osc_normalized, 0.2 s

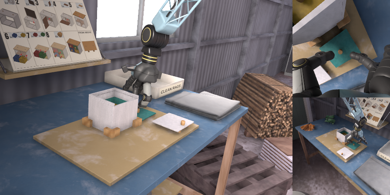R 855 46 854, 6 14 -99, 90 -45 -1, 43, tips 0 -31 157, 30 124 157, 0 35 164, -30 125 157. Camera 131 775 1246, 65 -69 -33, -70 -70 10

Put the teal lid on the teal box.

[0.000, -0.001, -0.008, 0.000, 0.000, 0.000, 0.57, 0.000, 0.006, 0.000, 0.000, 0.000, 0.000, 0.000, -0.044, -0.001, 0.000, 0.000, 0.000]
